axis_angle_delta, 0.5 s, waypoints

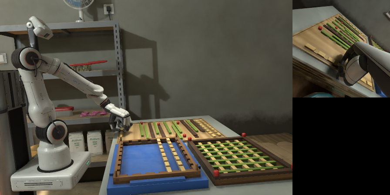R 356 268 772, 0 0 -100, 99 10 0, 0, tips 25 51 154, 26 80 156, 9 61 99, -14 57 88, -30 57 79. Base. Camera 593 -1077 1171, -6 99 -14, 100 5 -6

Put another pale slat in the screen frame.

position: 1.1 0.4 3.7; rotation: 0.02 -1.00 0.01 0.3; thumb: 0.1 0.8 -0.3; index: 0.1 -0.7 -0.3; middle: 0.0 0.1 -0.7; ring: 0.0 0.2 -0.6; little: -0.1 0.2 -0.6
base: 0.0 0.0 0.0
